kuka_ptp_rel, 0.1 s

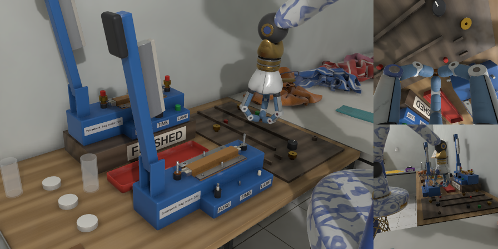R joints 2 28 40 111 -23 49 -106, 423 216 97, 0 0 -100, -91 40 0, 10, tips 0 -13 132, 11 6 132, -11 6 132. Torso joints 468. Base. Camera -494 504 528, 90 -8 -43, -8 -100 3

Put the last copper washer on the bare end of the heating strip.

PTP_REL {A1 -1.72, A2 -2.04, A3 1.33, A4 1.40, A5 1.32, A6 0.32, A7 2.48}
GRIP(0.0)
